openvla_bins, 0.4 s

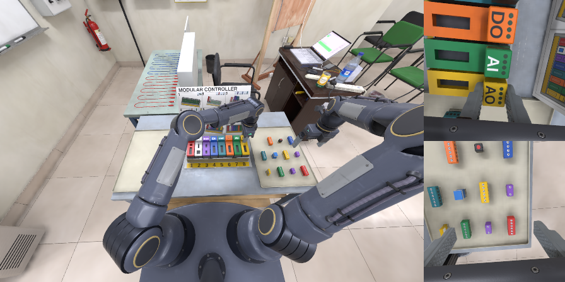R 447 16 662, 0 58 81, 100 -3 2, 110. L 179 -18 786, 0 58 82, -3 -82 58, 29. Base. Head -2 54. Camera 729, 0 -58 -81

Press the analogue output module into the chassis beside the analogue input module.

128 127 128 128 128 128 255 128 128 127 128 128 128 102 128 128 128 128 128
